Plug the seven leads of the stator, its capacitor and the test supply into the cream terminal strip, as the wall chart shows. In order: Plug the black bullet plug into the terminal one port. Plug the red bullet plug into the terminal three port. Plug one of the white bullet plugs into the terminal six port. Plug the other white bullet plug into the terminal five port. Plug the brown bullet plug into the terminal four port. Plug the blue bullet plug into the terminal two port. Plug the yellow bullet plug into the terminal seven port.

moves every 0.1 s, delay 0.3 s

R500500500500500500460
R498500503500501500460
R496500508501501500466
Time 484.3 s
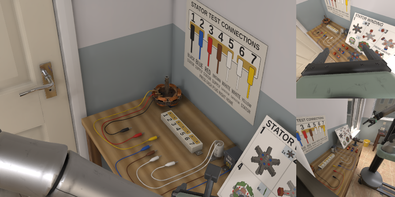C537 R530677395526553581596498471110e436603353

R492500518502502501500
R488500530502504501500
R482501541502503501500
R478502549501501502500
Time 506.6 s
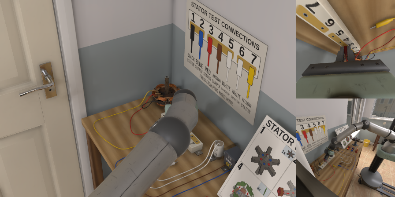C537 R524752544499582557400500497021e509668429

hold
R500496498499500500500
R500490495
R500479491
R501470488500499498500
R500467486500493493500
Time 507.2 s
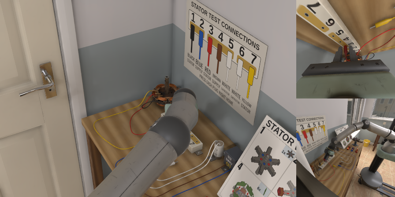C537 R524751544499583556400500497021e509667429

R497471485500486486500
R495479482499478477500
R492486479497472470500
R490493477496470467500
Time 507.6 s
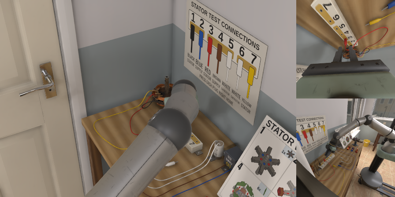C537 R523738538501583556401508490021e508657424

R489497475494469466500
R490499474492470466500
R490500475491473467500
R489500475489475468500e452474505
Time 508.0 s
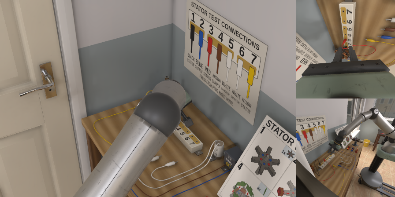C537 R520733529515582556427547451021e502642418

R489500474487477468500e454480505
R491500474485480469500
R490501475484482470500
R490507474483484471500
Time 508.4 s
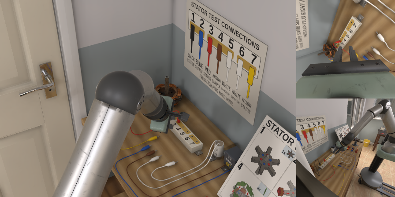C537 R515733519531579554476561424021e483629419

R490513474483487473500
R490519475483491475500
R490523476483495477500
R491523480486499482500
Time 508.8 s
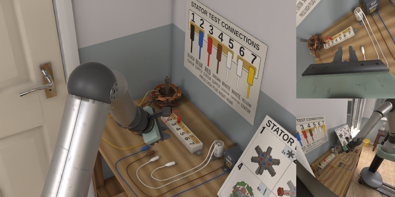C537 R510735505553571546529536411021e469624420

R493520484491502487500
R497516490496502493500
R498513496499501497500
R500509498
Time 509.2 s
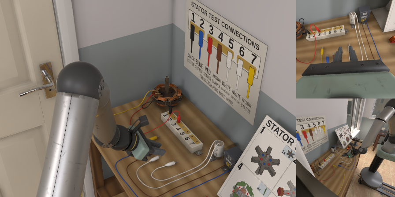C537 R506744496571561535541504409021e462629429

R500505500
R500502500
hold
hold
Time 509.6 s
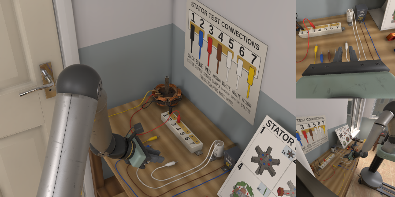C537 R506749494574558533540500408021e460634434

R504503502500501500500
R509507504
R516512507500501500500
R521516508500502500500
R518518507
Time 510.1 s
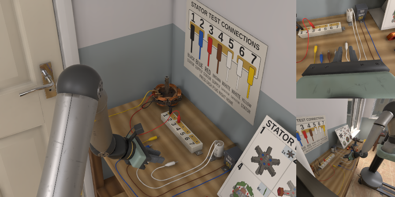C537 R506750494575558532540500408021e460635434

R512517504500501501500
R505512502
R502508501
hold
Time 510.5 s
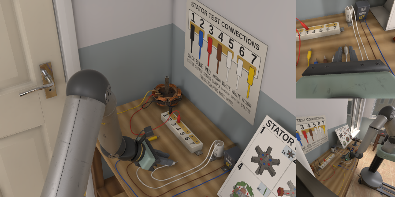C537 R514756497575558530538500407021e464641439

hold
R500501500500500500479
hold
hold
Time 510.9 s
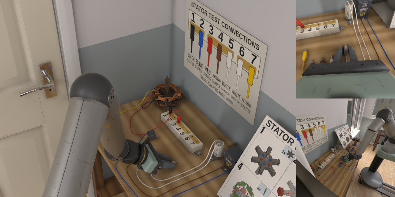C537 R515760498575559530537500407021e465644441

hold
hold
hold
R500497501
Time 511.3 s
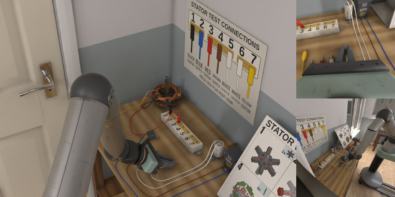C537 R515760498575559530537500407010e465644441

R500492501499499500500
R500483499497499499500
R500475499494497498500
R500470499487492495500
R502468500479488492500
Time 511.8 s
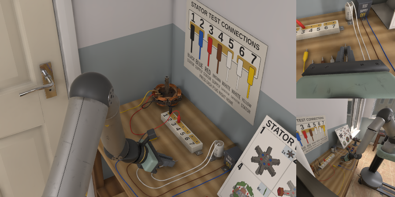C537 R515758498575559530538500407010e465643440

R504469503472484491500
R506471506467482491500e500489490
R508478510465480491500e505496495
R510485513464479492500e508502500
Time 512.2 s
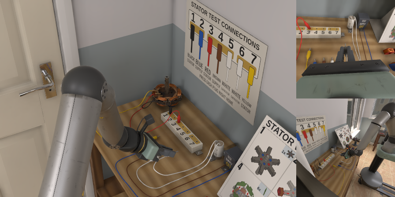C537 R516746498576559527547479414010e462635434

R511491515464479494500
R511495516465479496500
R511496517465478497500
R512496518465477499500
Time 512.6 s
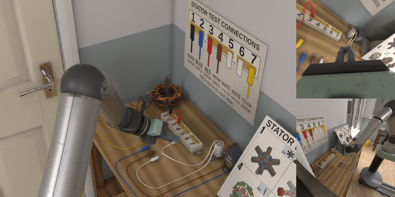C537 R519736502577561518562436454010e463632432

R511496518465476501500
R512496518466475502500
R512497519467475503500
R512499520468475505500
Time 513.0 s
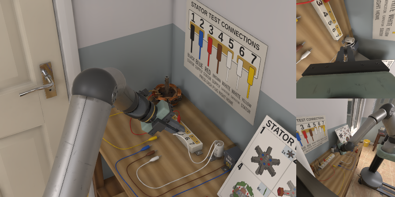C537 R524734509575566509564425514010e469637435

R511504520469474506500
R511509518470473507500
R509517515473473508500
R507522512477476508500
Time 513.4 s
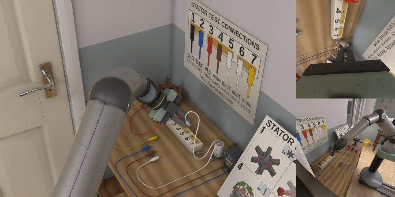C537 R529732517569573501552450570010e477646438

R504522507484482506500
R502519503490489504500
R500515501496494502500
R500513501
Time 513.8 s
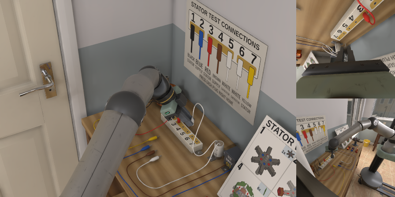C537 R533739524560580494522490597010e483661444

R500508500
R500505500
hold
R500501500499500500500
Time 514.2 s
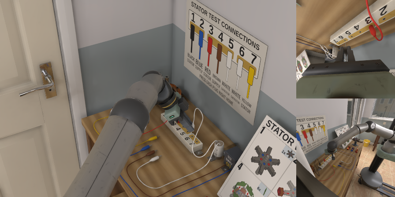C537 R534746525558581494511499599010e485666445

hold
hold
R500499500
hold
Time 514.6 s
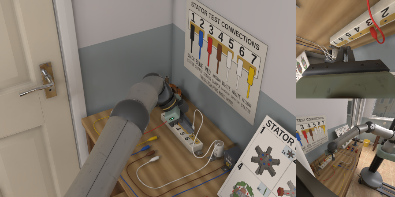C537 R534748525558581493511500599010e485667446

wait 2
R500502500
R500504499
R500505499
R500505500
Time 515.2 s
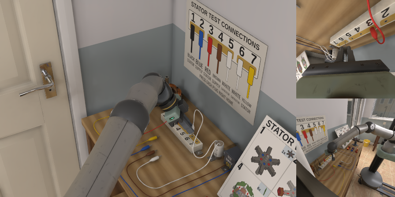C537 R534748525558581493511500599010e485667446

R500506500
R500506500
R499506500
R499508500
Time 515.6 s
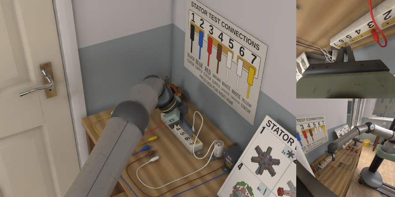C537 R534750525558581493511500599010e485668446

R499509500
R499508500
R499510500
R499511500
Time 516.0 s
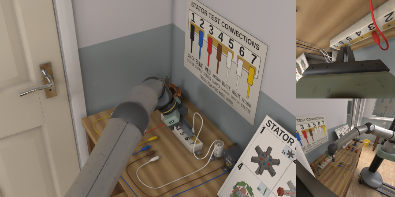C537 R534751525558581493512500599010e485669446

R499509500
R499504500
R499500500
R499498500
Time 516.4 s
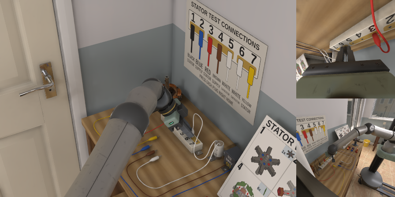C537 R534753525559581493511500599010e485670447

hold
R499500500
hold
hold
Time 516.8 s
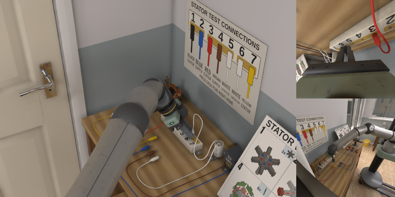C537 R534753525558581493511500599010e485670447

R499500500500500500511
hold
hold
hold
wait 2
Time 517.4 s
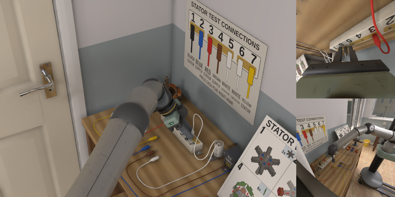C537 R533753525558581493511500599021e485670447

R498495500
R495488500
R491478501
R488470501501501500500
R487467499505505498500
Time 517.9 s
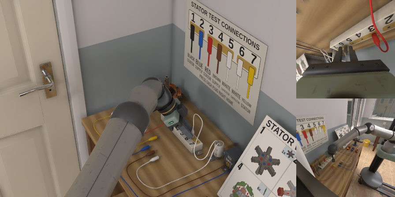C537 R533751525558581493511500599021e485669446

R488471497510511496500
R487479493517517494500
R485486490523521492500
R483492488528523492500
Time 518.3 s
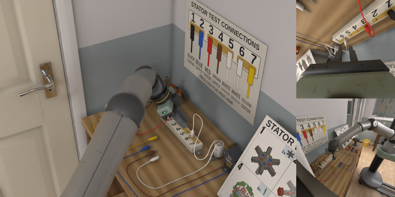C537 R528738525559580495517494598021e482661444

R483497487530524494500
R483499486531524496500
R482500486533523497500
R482500486534522499500
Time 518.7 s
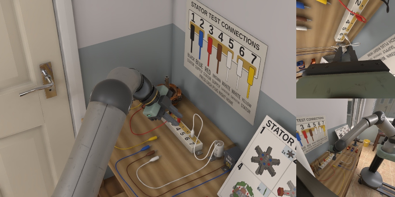C537 R521733520568573503543457579021e476648440

R482500486534521501500
R482500486534520503500
R482500486534520505500
R483500486535520507500
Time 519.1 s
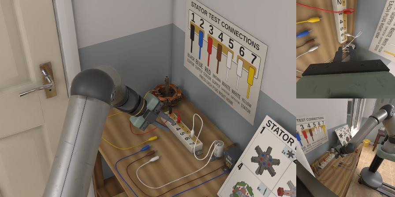C537 R513733514573567514561427530021e466638436

R483502487535519509500
R482506487534518511500
R482511486534518512500e494495496
R482518486533518514500
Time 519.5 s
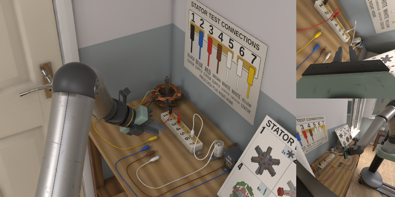C537 R505733508574562527567431472021e458631432

R484523487531517516500
R486523489526514514500
R489520492520511511500
R494516495512507507500
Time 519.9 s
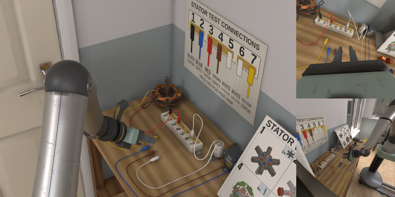C537 R497739502571559538563471428021e455628430

R497512498505503504500
R499508499
R500505500
hold
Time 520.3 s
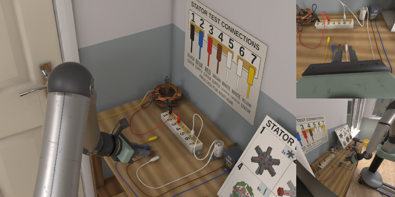C537 R493746499569559543555498416021e455631432

hold
hold
R504503502
R509506505
R515512509
